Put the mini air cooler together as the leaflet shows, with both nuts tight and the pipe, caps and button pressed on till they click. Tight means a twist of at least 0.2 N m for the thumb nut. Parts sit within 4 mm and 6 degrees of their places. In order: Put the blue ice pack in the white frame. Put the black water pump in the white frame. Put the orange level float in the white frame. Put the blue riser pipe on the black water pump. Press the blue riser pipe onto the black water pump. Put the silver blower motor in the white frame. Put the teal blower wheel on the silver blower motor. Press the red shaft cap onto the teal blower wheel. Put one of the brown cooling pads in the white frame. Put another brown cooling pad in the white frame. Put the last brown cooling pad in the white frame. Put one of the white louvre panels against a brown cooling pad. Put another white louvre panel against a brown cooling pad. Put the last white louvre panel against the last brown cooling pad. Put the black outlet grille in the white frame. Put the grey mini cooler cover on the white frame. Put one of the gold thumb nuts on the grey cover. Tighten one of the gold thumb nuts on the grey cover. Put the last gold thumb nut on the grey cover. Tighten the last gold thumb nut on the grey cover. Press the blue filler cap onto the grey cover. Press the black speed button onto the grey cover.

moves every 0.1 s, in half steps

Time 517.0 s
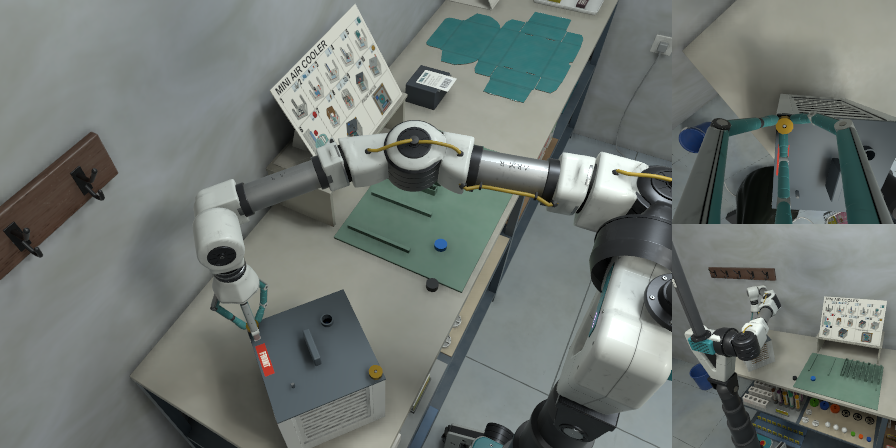C551 R442751386500600500600500492020t500484699i515509699m485508699e526668418

R502502499500530500500i485491495m515493495
R502502499502540499500t500514495i481489493m519490493
R502502499502542499500t500516495i479489492m520488492
R502502499502538499500i478490491
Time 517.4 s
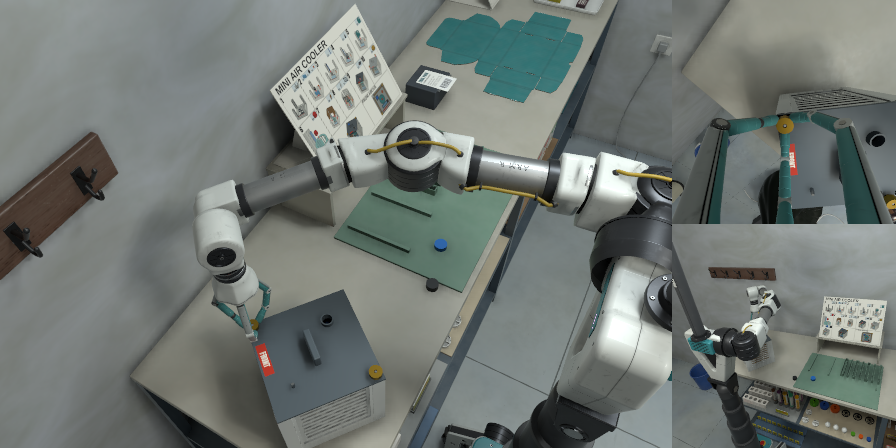C551 R442751386500600500596500470020t500484698i517506699m488510699e526668418

R502502499500534500500i477492492m517486493
R503502501500530500500t500515495i477493492m515486493
R504502500500526500500i476495492m513485493
R504502500500518500500t500514496i476496493m511485494
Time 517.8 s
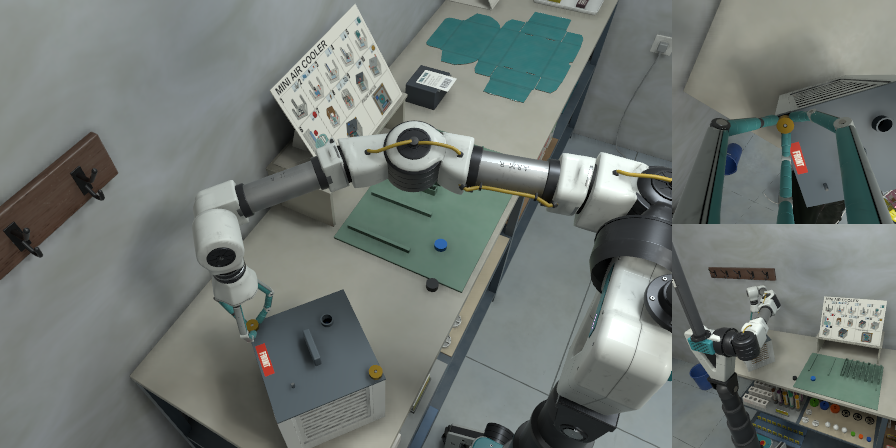C551 R442751386500600500589500455020t500484698i517505699m488511698e526668418

Ri476497493m511484494
Rm513482493
Ri479499493
Rt500513496i480500494m513483493
R502500495500504500500t500512496i481502494m511483494
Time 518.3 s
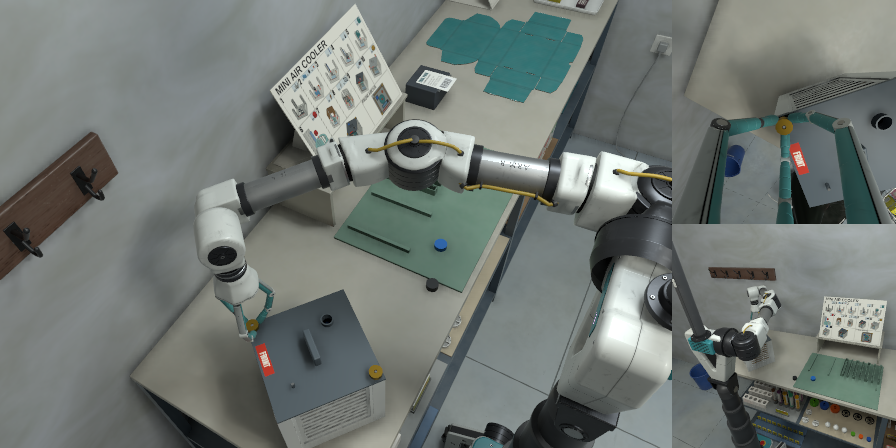C551 R442751387500600500588500453020t500484699i515505698m486510699e526668418

R502500495500512500500i481502495
R502500495500520500500m512482494
R502500495500526500500t500514496i479501494m514481493
R502500495500530500500i478502493m514480492
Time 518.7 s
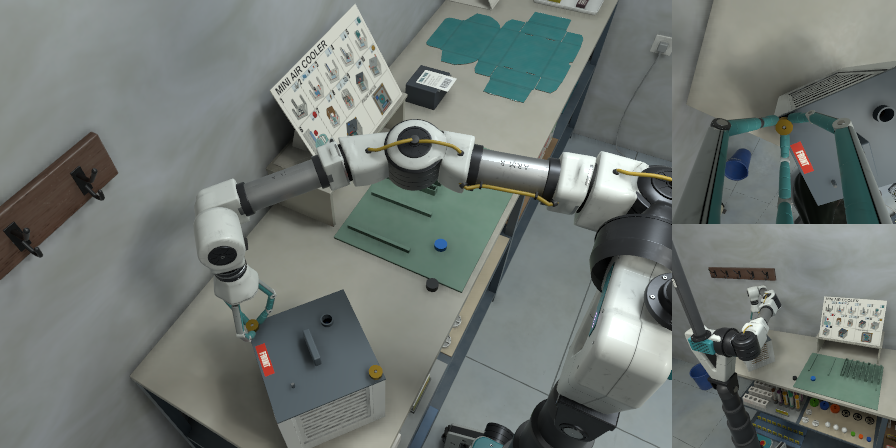C551 R442751387500600500583500444019t500485698i515505698m486510699e526668418

R502500495500530500500m513480492
R502500495500530500500t500512496i479504494m512480493
Rt501511497i480504495m511480494
R501500493500512500500i481504495m511481494
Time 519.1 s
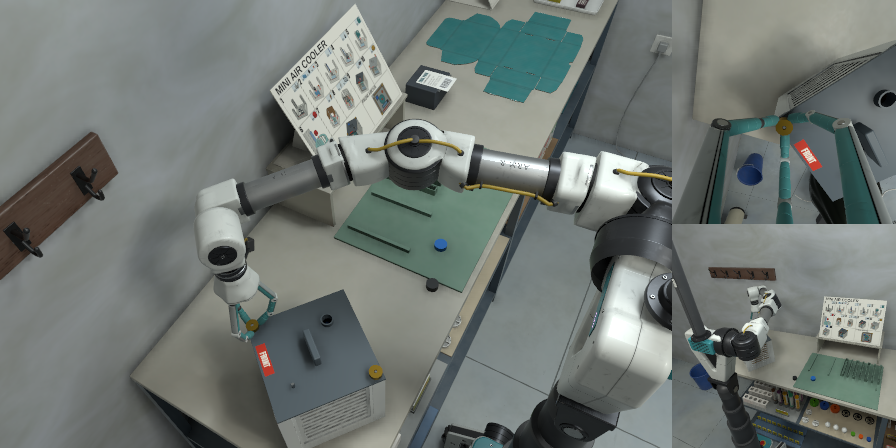C551 R442751387500600500574500433019t500485698i515505698m485510699e526668418

Rt501510497
Ri483504496m510482494
Rt501508497i484504496m509484494
R501500493500504500500i486504497m508485495
R501500493500512500500t501507498
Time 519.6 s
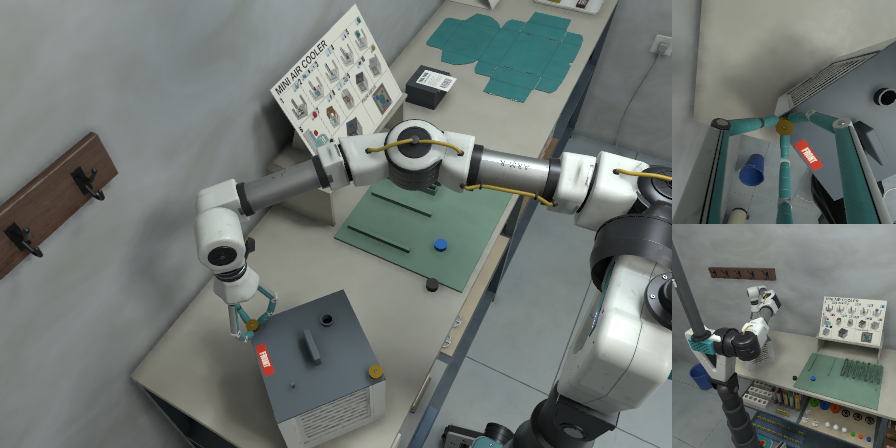C551 R442751387500600500573500431020t500485698i515505698m485510699e526668418

R501500493500520500500t500511497i480504495m513481493
R502500495500526500500t500514495i476502493m517478491
R502500495500530500500i475504493m516478491
R501500493500532500500i476504493m514478492
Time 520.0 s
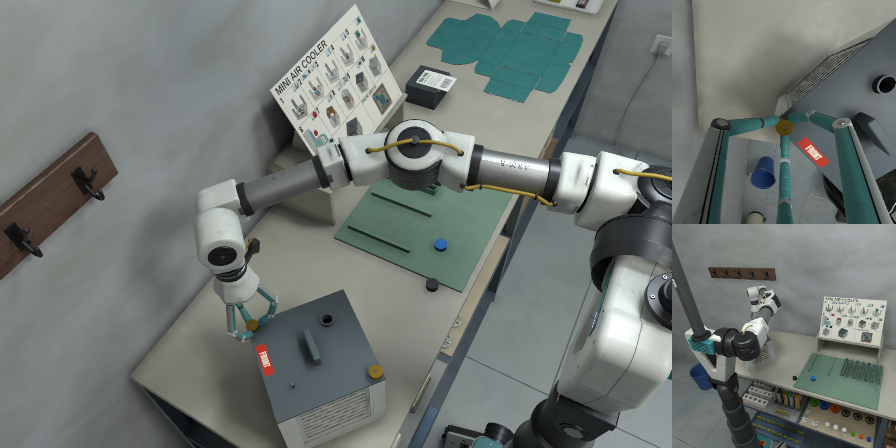C551 R442751387500600500562500422019t500485698i515505698m485511699e526667418

R501500493500530500500
R501500493500522500500i475504493m515476491
hold
hold
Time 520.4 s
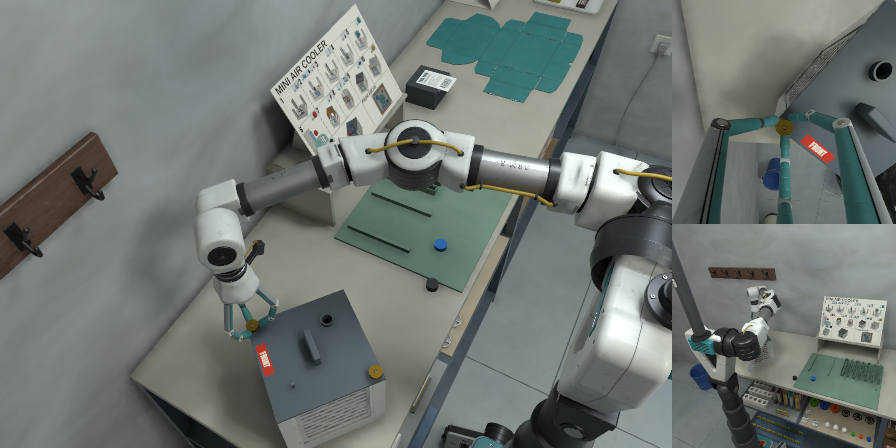C551 R442751387500600500553500415019t500485698i515504698m485510699e526667418

hold
R501498493500496500500t500511497i484497495m512481494
R501496493500492500500t500504499i493501499m504493498
R501496493500492500500t500499500i500501500m499500500
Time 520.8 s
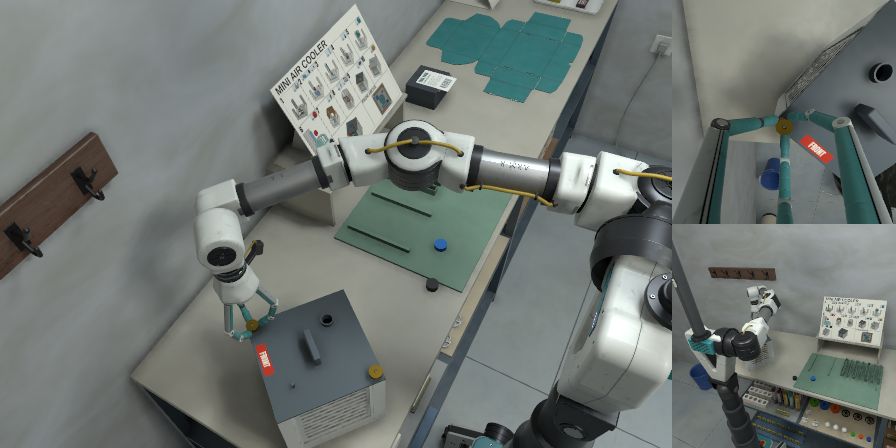C551 R442751387500600500556500417021t500484699i516503699m485511699e525667418

Ri500502500m498501500
Rt500499500i501502500m498501500
Rt500499500i501503500m498501500
R503498496t500495500i504505500m495502500
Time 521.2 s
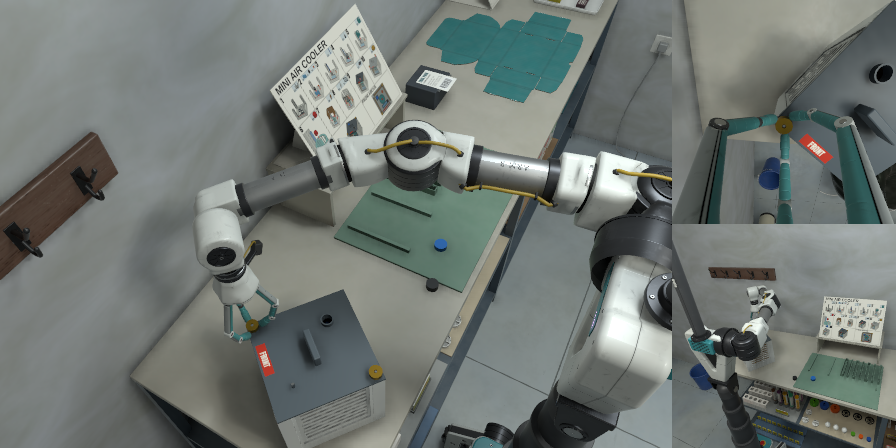C551 R442751386500600500557500418027t500481699i519506699m482512699e525667418

Rt500493500i504507500
hold
R502496499t500497501i502503501m498500501
R502478499t500493501i505504501m494503501
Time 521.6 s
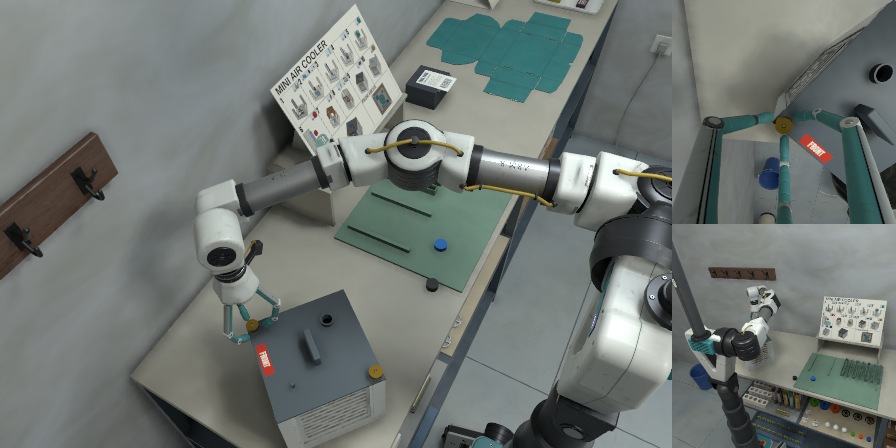C551 R442751387500600500557500418039t500474699i523512699m478513700e526667418

R505456502t500489500i508506500m491505500e505472504
R520440512i507505500
R539438524500498500500t500496500
R558458539500496500500
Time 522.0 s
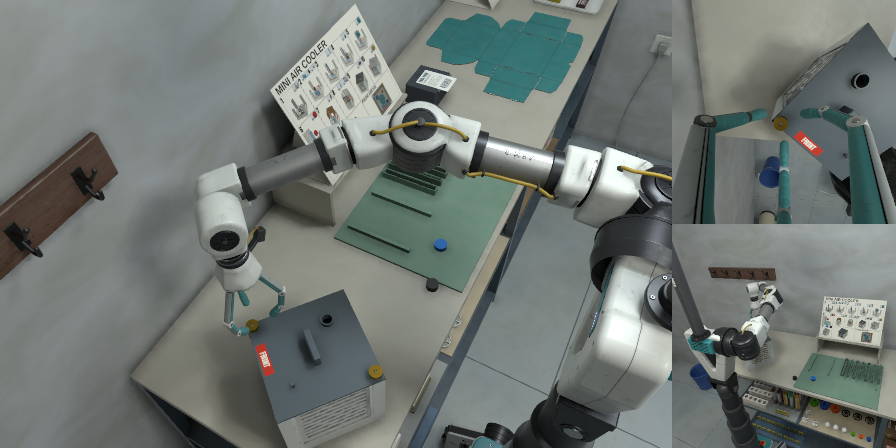C551 R446742389500600500557500418058t500464699i531518700m469518699e528661422

R572480552m499500500
R589502565500496500500
R603514575499496498500
R615518585499494498500
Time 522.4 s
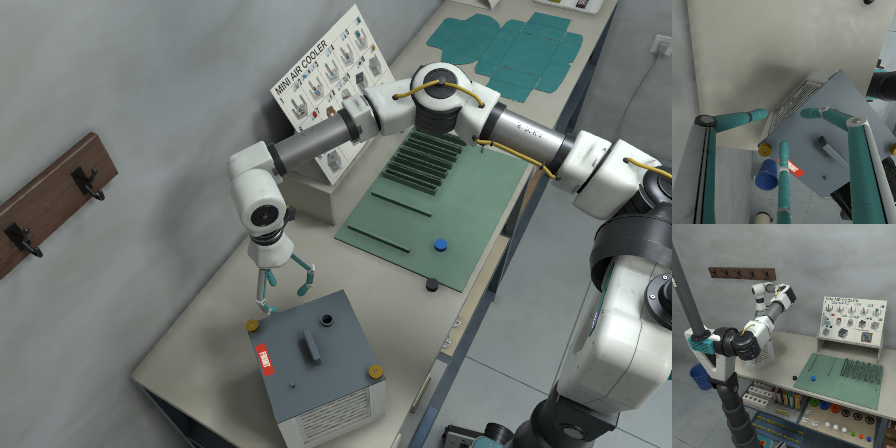C551 R461742401499600500559501419059t500464700i531518700m469518699e538655440

R622520588499494498500
R624522589499494498500
R624522589501494497500e603496596
R625522591501494497500e611496589
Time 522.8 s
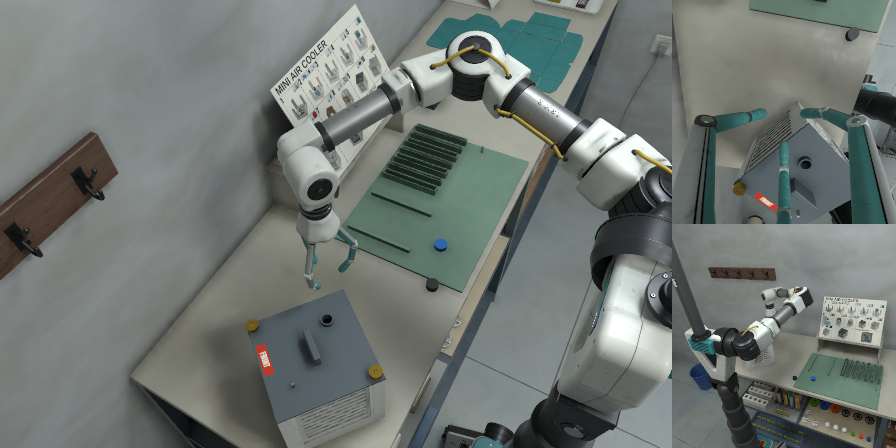C551 R480746415499600500562500421059t500464700i531518700m469518699e555654460

R624520589501494497500
R625522591501494497500
R624520592
R624522592499494498500
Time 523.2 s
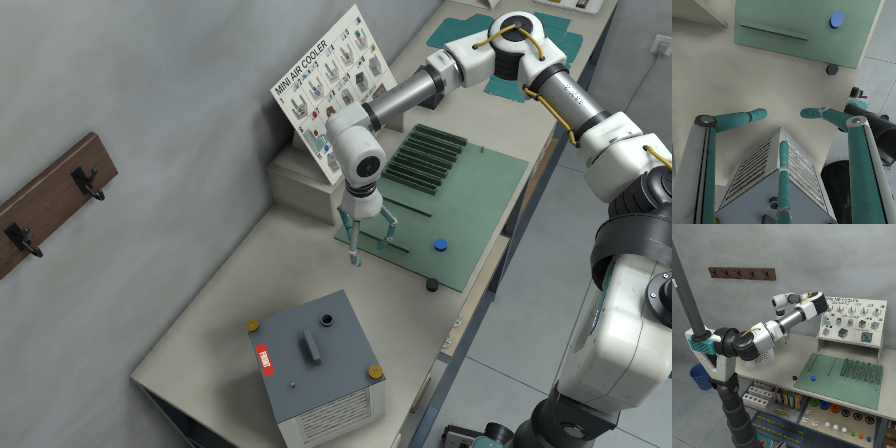C551 R501750431499600500564500423059t500464700i531518700m469518699e577655473

R624522589499494498500
R624522589e646522545
R624522589502494499500e649522534
R623528590e648526524
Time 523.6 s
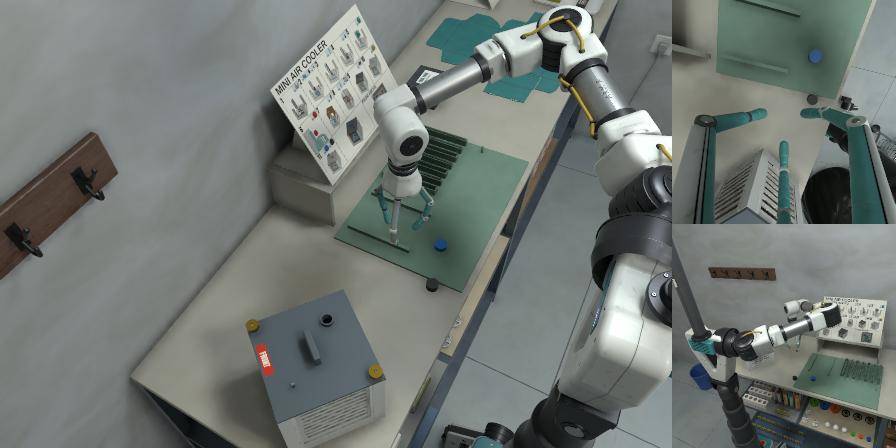C551 R525755450499600500567500426059t500464700i531518700m469518699e602658482

R621538586502494499500
R613558581
R602580574501496497500
R586606560501496497500
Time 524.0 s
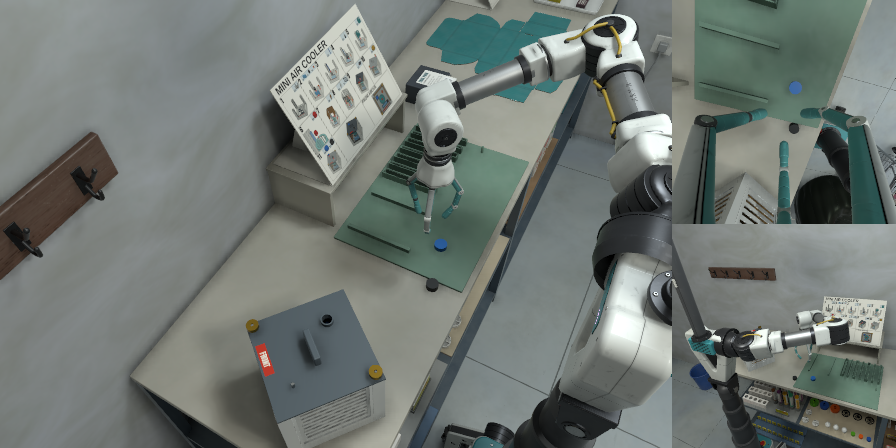C551 R545766464500600500569500428059t500464700i531518700m469518699e625665484

R567624547
R544628530
R526620518502498499500
R510594506
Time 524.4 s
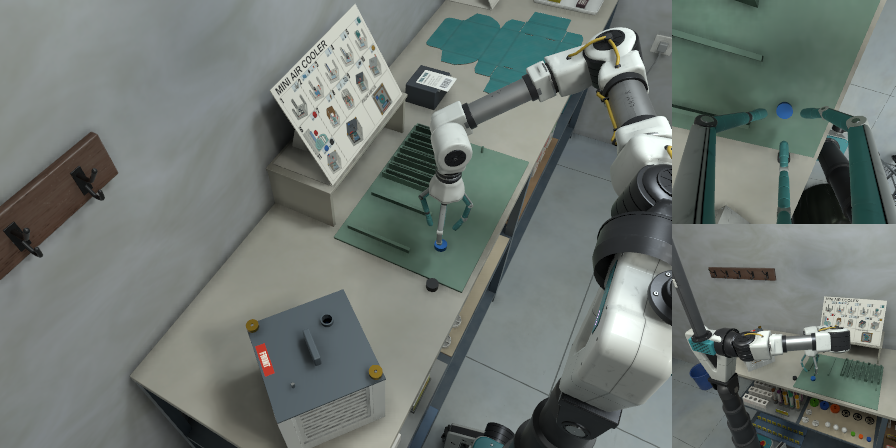C551 R552787470501600500570499429059t500464700i531518700m469518699e630673484

R504568500
R501538497501500502500
R503518496
hold
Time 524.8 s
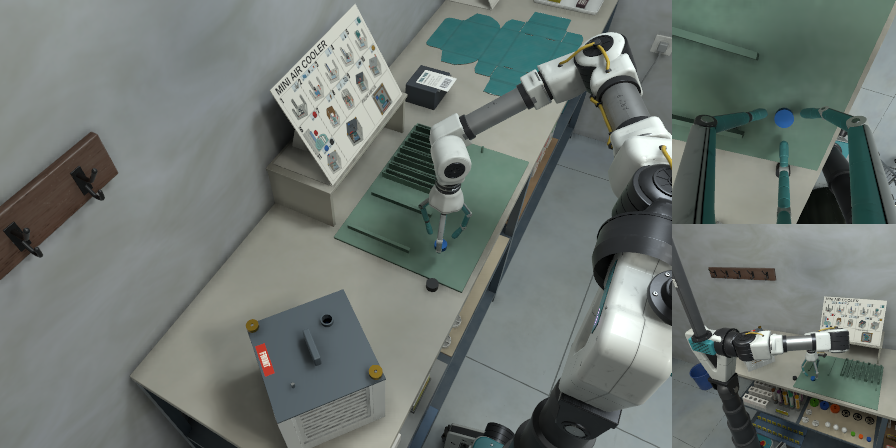C551 R553795470500600500570500429059t500464700i531518700m469518699e627675484

hold
hold
R501506497t500502500i498499500m502499500
R502514499t500505500i496497500m504498500
R502522499t500505500i496497500
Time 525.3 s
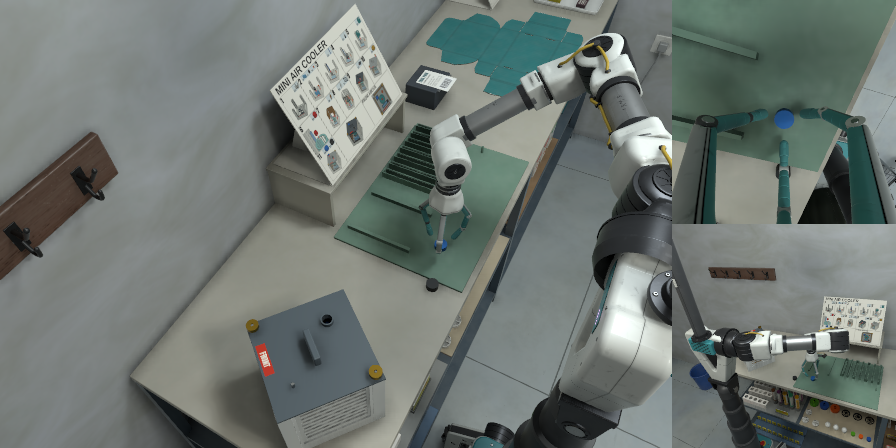C551 R552795470500600500570500429056t500465700i530517700m470517699e626676484

R502524499t500505500i495498500m504498500
R501518497t500505500i495498500m504497500
R501512497t500505500i495498500m504497500
R501506497t500505500i496497500m504498500
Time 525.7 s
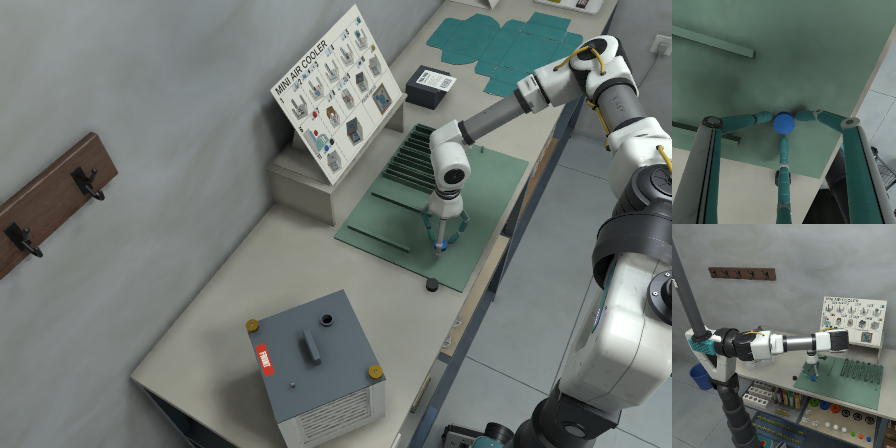C551 R553800470500600500570500429041t500473700i523513700m476514699e625677484

R501504497t500505500i496497500m504498500
Rt500505500i496497500m504498500
Rt500505500i496498500m504498500
Rt500500499i500500499m504498500
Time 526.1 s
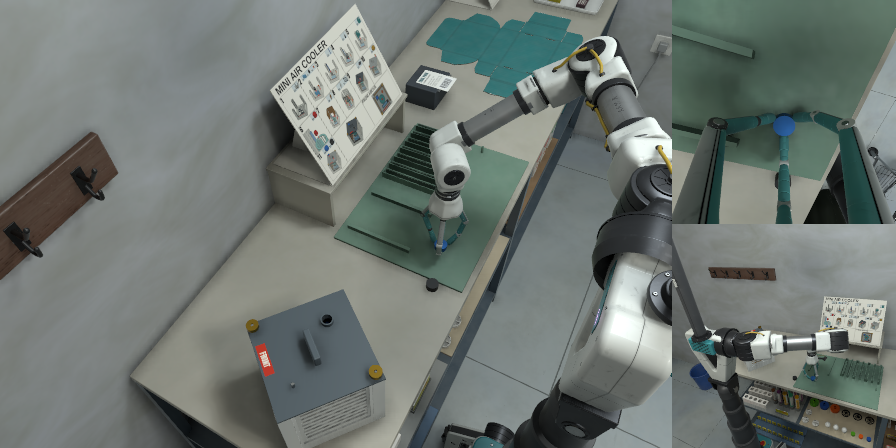C551 R553801470500600500570500429032t500479700i519511700m480512700e625677484

Rt500504499i495497499m504498499
Rt500509497i488493496m510494496
R501494497t500511497i486492496m512493496
R501474497
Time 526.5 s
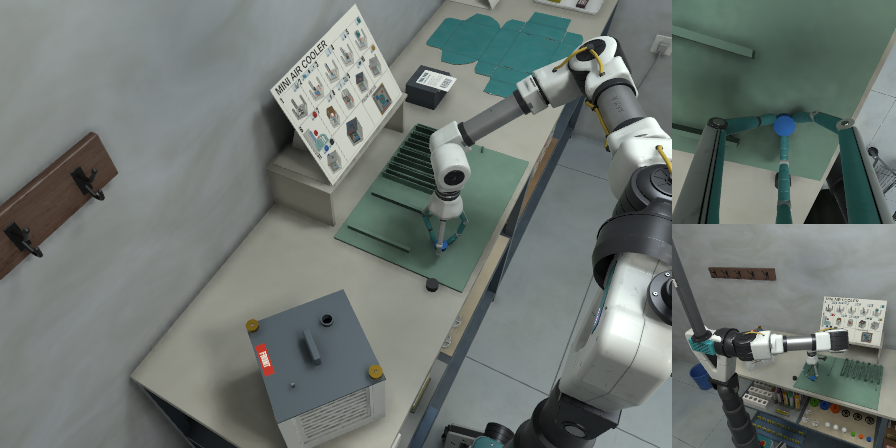C551 R553801470500600500570500429029t500480699i518510699m481511699e625677484

R501452497i486492495m512493496
R496432493500496500500
R491426484500490500500m513493496
R478432473500476500500t500510497
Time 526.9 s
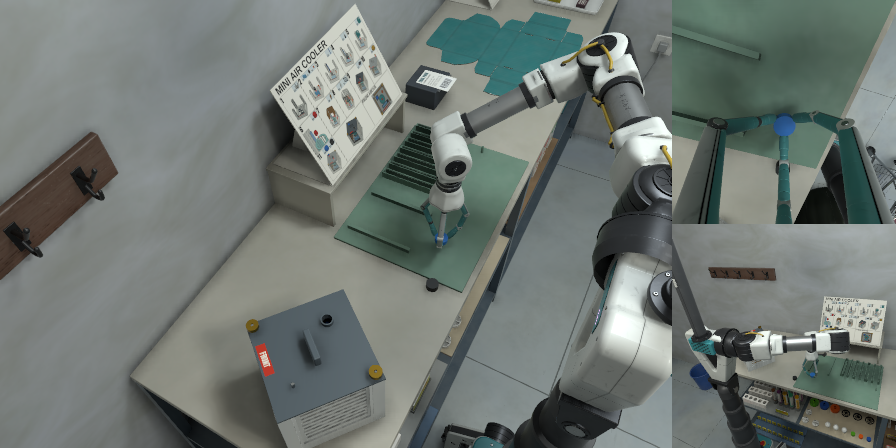C551 R552791470500600500572500430029t500480699i518510699m481511699e628675484

R468444458500464500500i485491495m514493495
R453450444500448500500
R441450430500436500500t500510497e437480503
R433448420502428499500t500511497i484491494m515492495e421476502
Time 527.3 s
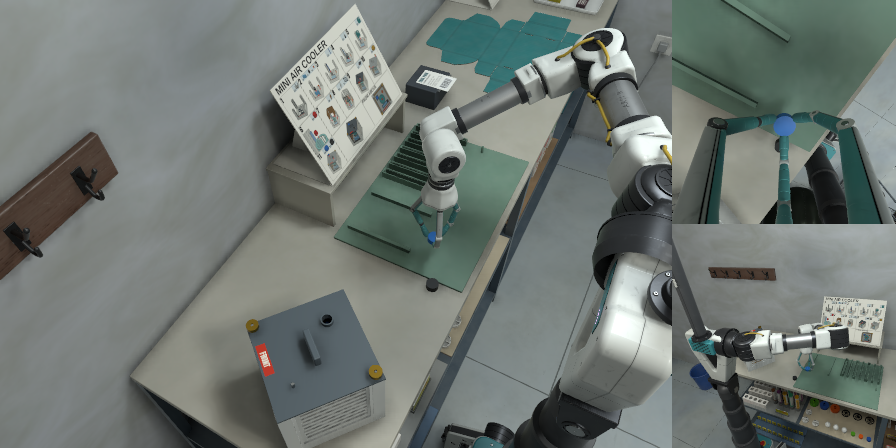C551 R545782462500600500588500452029t500480699i518510699m481511699e622672484

R431446417502424499500e415474499
R430444415500422500500i483490494e415476495
R429442416500422500500
R430444415500422500500t500512497m516491495
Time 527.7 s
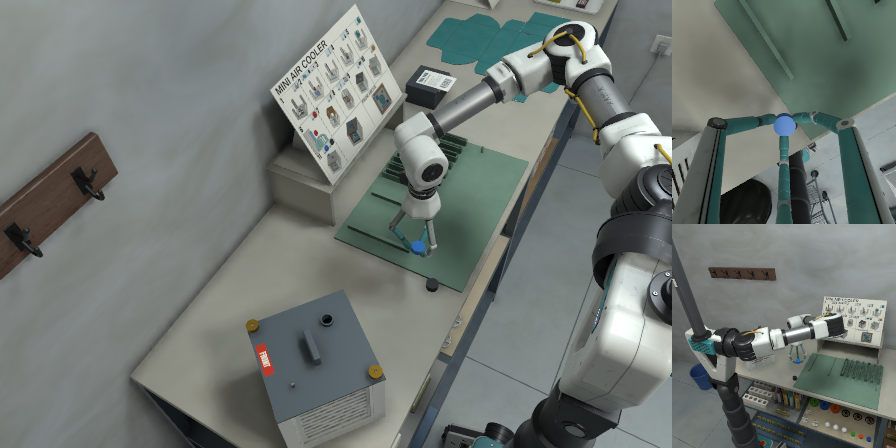C551 R533773448500600500600500496028t500481699i518510699m481511699e606667484

R430444415500422500500i482490494
R430444415498422501500m517491494
R429444416498422501500i482489493e412476473
R429444416498424501500e415470469
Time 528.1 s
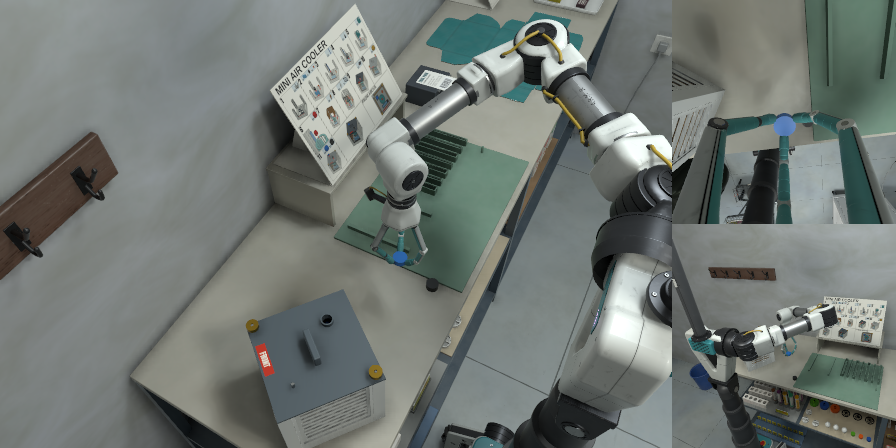C551 R520764434500600500591500542028t500481699i518510699m481511699e590663480

R431444417500422500500e414470465
R430442415500422500500e418478463
R430442415500422500500e418482459
R430444415500422500500
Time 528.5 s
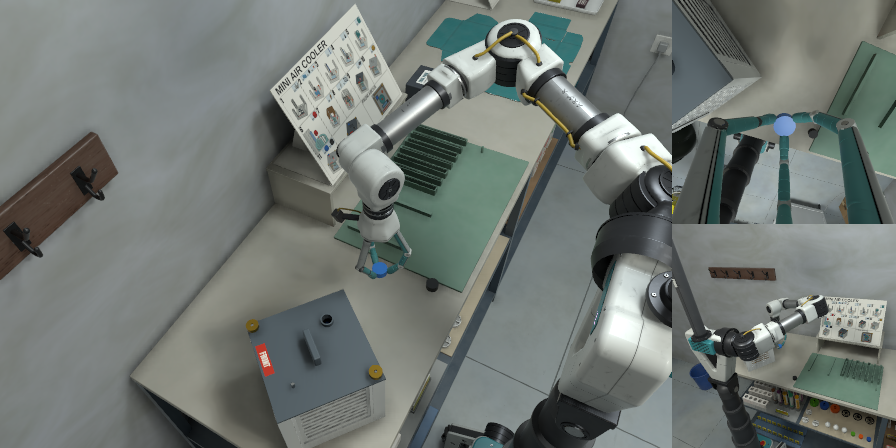C551 R508754420500600500562500578028t500481699i518510699m481511699e574658473

R430446415500422500500
R430444415499422503500
R431444417499422503500
R432444419501424502500
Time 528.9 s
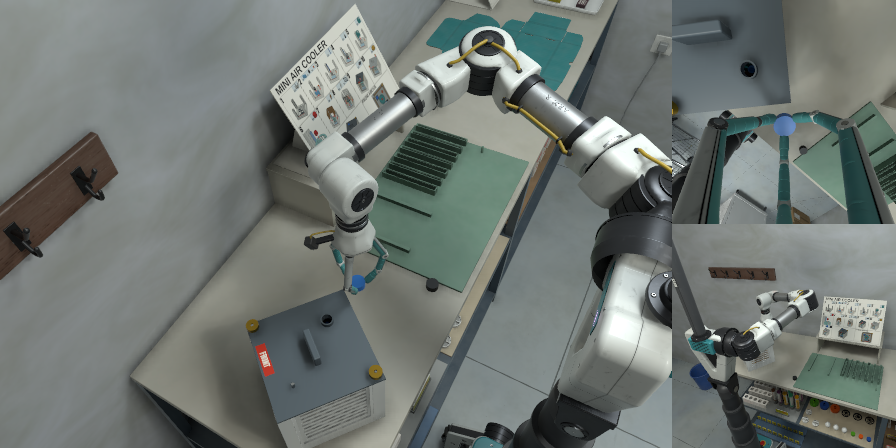C551 R495745406500600500520500598028t500481699i518510699m481511699e560656464

R433446420500426500500
R442452427500434500500
R450462438500444500500e451492449
R462482452501456502500e465496462
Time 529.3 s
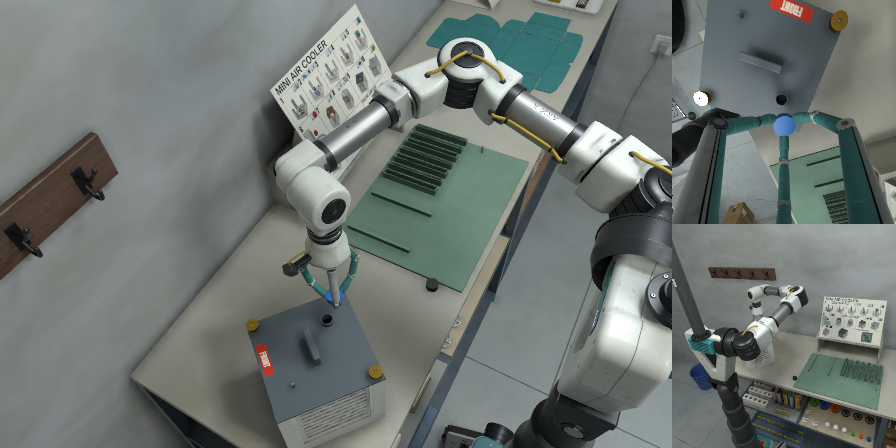C551 R486738395500600500483500599028t500481699i518510699m481511699e549654453

R473504463501468502500e472504470
R483530477499480503500
R493550488
R498550496
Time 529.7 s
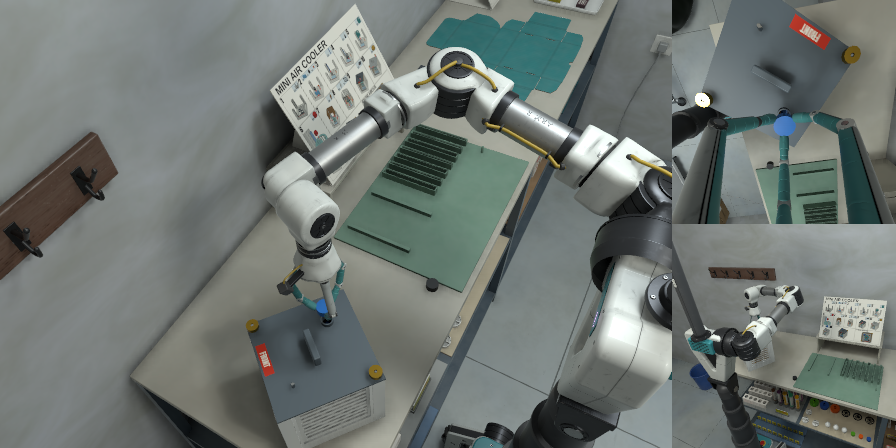C551 R481740389500600500465500594028t500481699i518510699m481511699e545656450

R501540497
R501522497500500500500i481490493
hold
R501502497
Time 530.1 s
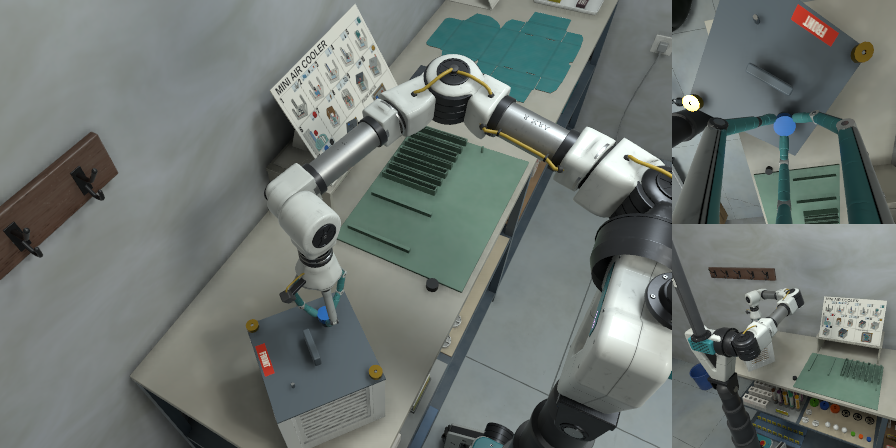C551 R481746389500600500465500594028t500481699i518510699m481511699e544659450

R501500497
hold
hold
hold
R502502495502500499500
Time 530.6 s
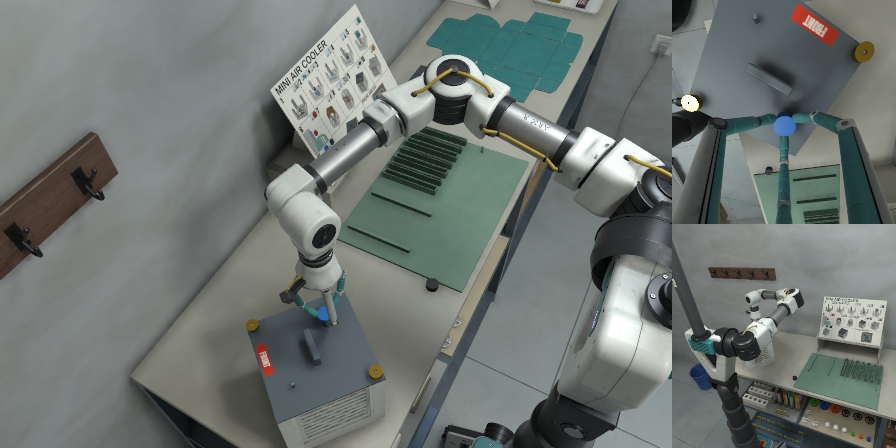C551 R481746389500600500465500594028t500481699i518510699m481511699e544659450

R502506495
R502510495
R500508496
R501510497
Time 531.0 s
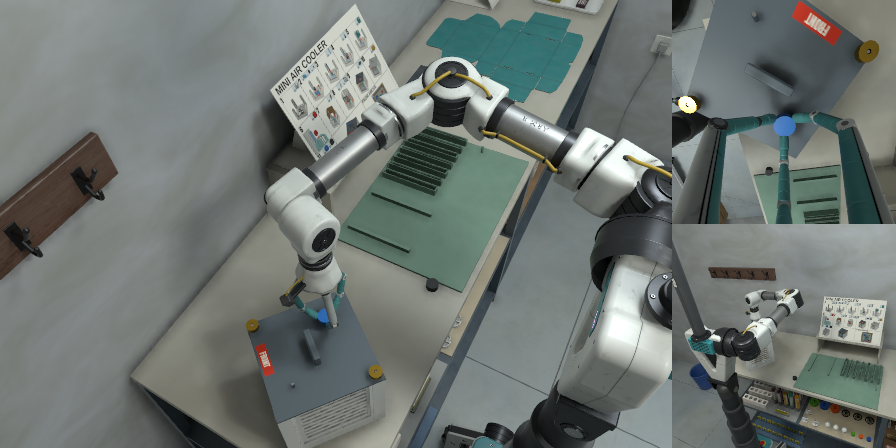C551 R481748389500600500465500594028t500481699i518510699m481511699e544660449

R501510497
hold
hold
hold
hold
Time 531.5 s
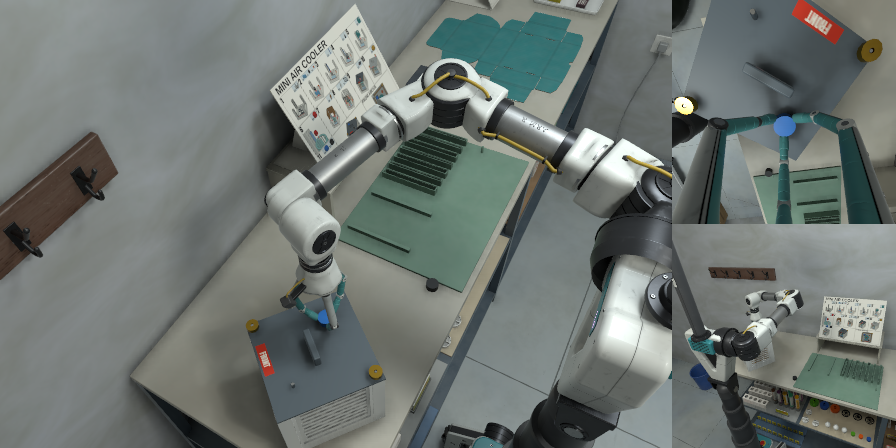C551 R481749389500600500465500594028t500481699i518511699m481511699e544660449

R501502497t500520494i472484488m527486489
R501504497t500527490i463479482m537481483
R501508497t500527489i462478481m537481482
R501510497
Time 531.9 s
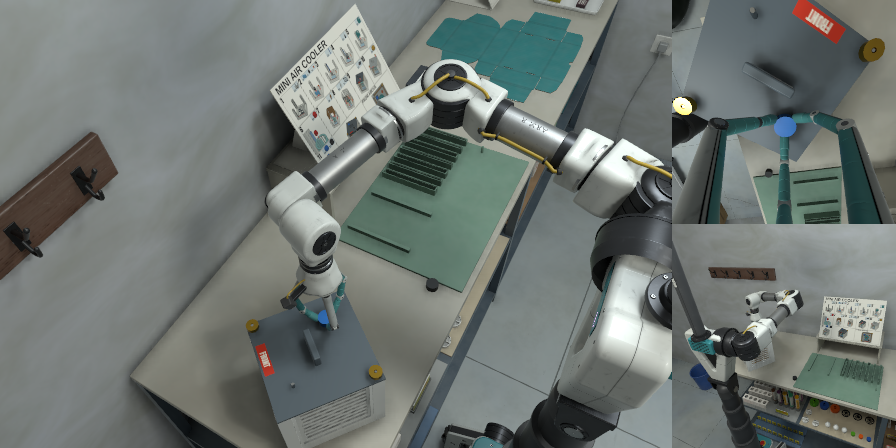C551 R481750389500600500465500594027t500483698i518510699m482512699e543661449

R501514497t500526490m537480482
R501514497i461478480
R501514497
R501514497i462479482
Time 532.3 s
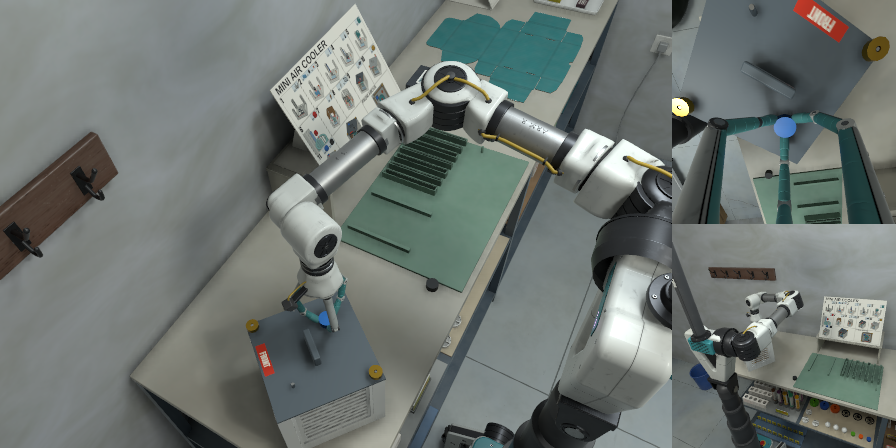C551 R481752388500600500465500594027t500482698i517510698m482511698e543662449

R499506498
R499496498
R499488498
R499482498
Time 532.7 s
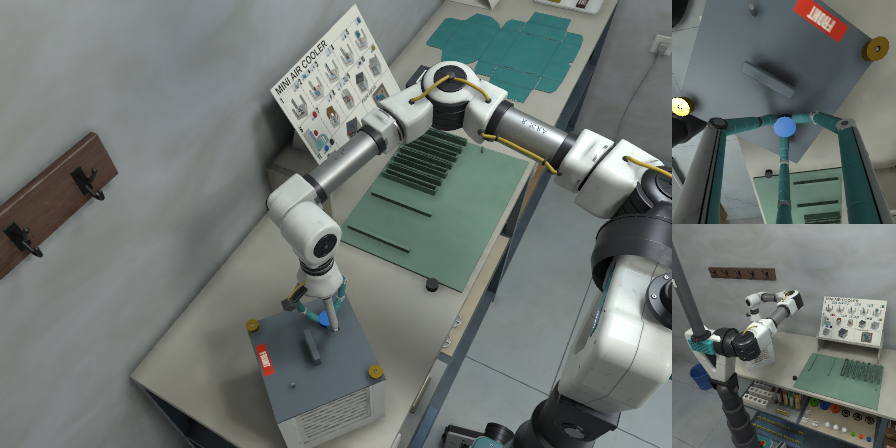C551 R481751389500600500465500594027t500482698i517510699m482511699e543662449

R501482497
R501482497
Ri461480481
hold
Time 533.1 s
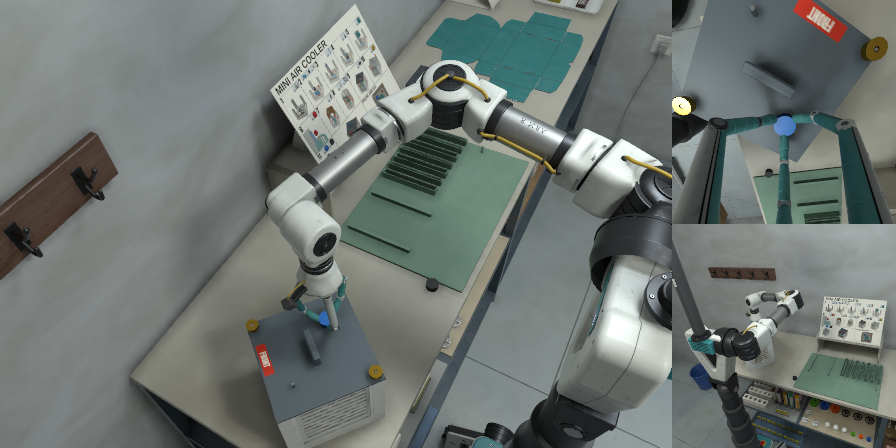C551 R481751389500600500465500594027t500482698i517511699m482511699e544661449

hold
R499492498t500520493i470484487m529485488
R499498498t500507498i489494497m510495497
Rt500499500i501500500m499500500
Rt500499500i501501500m499501500
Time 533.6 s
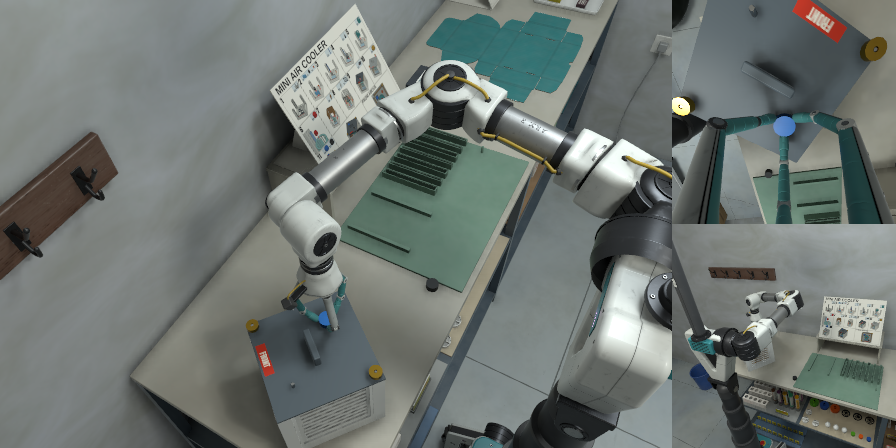C551 R481751389500600500465500594031t500479699i519511700m480512699e544661449

R501498497t500499500i501501500m499501500
Rt500499500i502502500m499501500
Rt500496500i504503500m497502500
Rt500494500i504502500m497502500
Rm498501500
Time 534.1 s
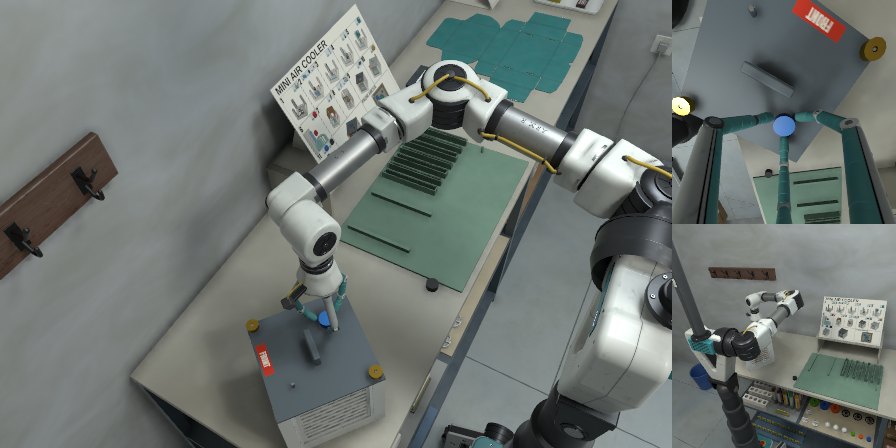C551 R481751389500600500465500594040t500474699i523514700m477514699e544661449

hold
R500500496
Rt500500501
hold
hold
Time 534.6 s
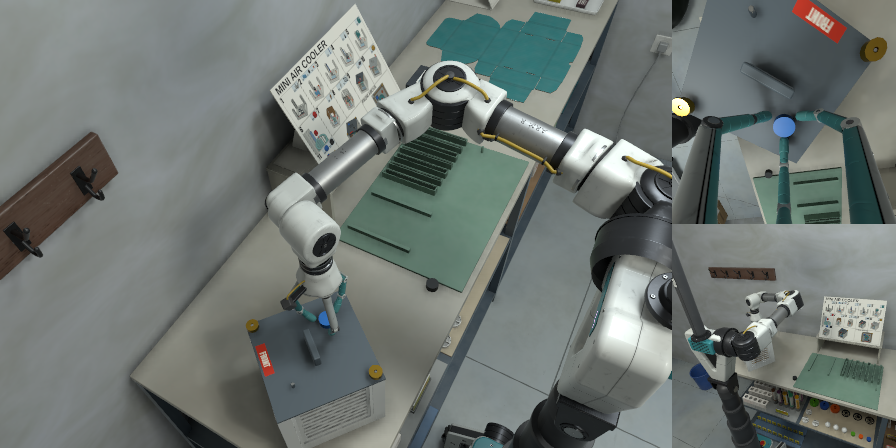C551 R481751389500600500465500594042t500472700i524514700m476514699e543662449

hold
R504476498t500498500i503501500m498501500
R508456502500502500500t500493500i507504500m494504500
R521442513500508500500m494503500
R539450529500516500500
